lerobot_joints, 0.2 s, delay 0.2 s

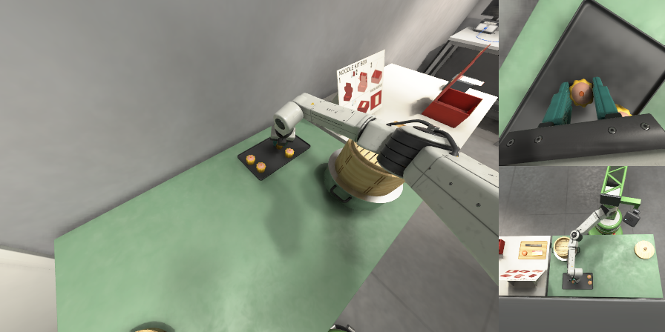R joints 49 68 -89 59 -129 64 50, 966 -194 31, 34 -22 -91, -54 -84 1, 34. Torso joints 463. Base. Head -24 52. Camera 511 165 577, 56 -25 -79, -41 -91 0
{"j1.pos": 48.9, "j2.pos": 68.0, "j3.pos": -88.5, "j4.pos": 59.3, "j5.pos": -128.5, "j6.pos": 64.1, "j7.pos": 50.4, "grip.pos": 37, "t1.pos": 463.4, "forward.pos": 0.0, "left.pos": 0.0, "turn_left.pos": 0.0, "pan.pos": -23.9, "tilt.pos": 52.1}

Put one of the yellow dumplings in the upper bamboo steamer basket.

{"j1.pos": 48.9, "j2.pos": 68.1, "j3.pos": -88.4, "j4.pos": 59.4, "j5.pos": -128.4, "j6.pos": 64.3, "j7.pos": 50.4, "grip.pos": 36, "t1.pos": 463.4, "forward.pos": 0.2, "left.pos": 0.3, "turn_left.pos": 0.0, "pan.pos": -23.7, "tilt.pos": 52.1}
